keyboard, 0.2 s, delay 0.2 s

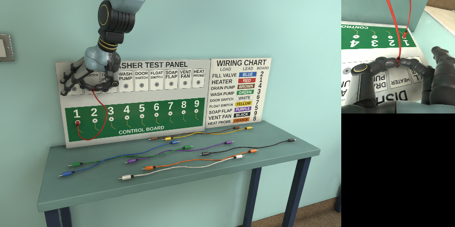R -271 213 823, -41 86 31, -85 -24 -46, 5, tips 0 -15 157, 30 94 176, 0 13 162, -30 95 176. Camera 450, 1 34 94, 100 -3 0

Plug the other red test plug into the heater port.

> d1 f5 s10 x5 thumb 0 2 -1 index 0 29 -19 middle 0 -9 -5 ring 0 29 -19
